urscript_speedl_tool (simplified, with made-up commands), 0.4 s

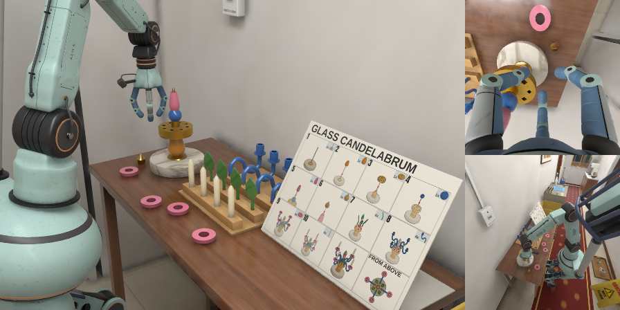R -264 494 1559, 0 100 -1, -19 1 98, 46, tips 0 -31 147, 27 16 147, -27 16 146. Base. Camera 669, 0 38 93, 100 1 0

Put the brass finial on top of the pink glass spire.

speedl(in_tool([0.068, 0.035, 0.200, 0.00, 0.00, 0.00]), a=5)
rq_move(170)
set_thumb([0.000, 0.000, 0.000])
set_index([0.000, 0.000, 0.000])
set_middle([0.000, 0.000, 0.000])
set_base([0.000, 0.000, 0.000])
